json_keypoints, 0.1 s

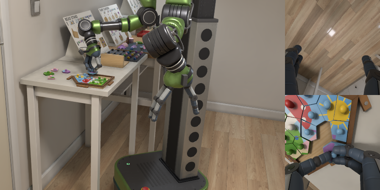R 360 -191 34, 1 4 -100, 40 -92 -4, 2, tips 0 -10 129, 12 9 131, -12 8 130. L 341 703 170, 0 0 -100, -100 0 0, 126, tips 0 75 145, 12 -74 147, -12 -74 147. Base. Camera 831 1563 589, -38 -86 -35, -92 38 6
{"right": {"points": [358.9, -196.0, 153.7, 355.4, -180.8, 34.2, 363.9, -200.6, 33.4], "thumb": [0.0, -10.3, 129.2], "index": [11.5, 9.0, 130.7], "middle": [-11.5, 7.8, 130.4]}, "left": {"points": [341.6, 702.8, 290.3, 268.3, 702.6, 170.5, 414.4, 702.6, 170.1], "thumb": [0.0, 75.2, 145.4], "index": [11.5, -74.1, 146.5], "middle": [-11.5, -74.1, 146.5]}, "base": [0.0, 0.0, 0.000]}

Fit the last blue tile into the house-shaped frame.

{"right": {"points": [362.4, -194.8, 146.2, 355.3, -179.9, 26.9, 362.9, -198.4, 25.8], "thumb": [0.0, -8.7, 129.0], "index": [11.5, 7.4, 129.8], "middle": [-11.5, 7.6, 130.1]}, "left": {"points": [341.3, 702.6, 290.4, 268.2, 702.5, 170.5, 414.3, 702.5, 170.3]}}
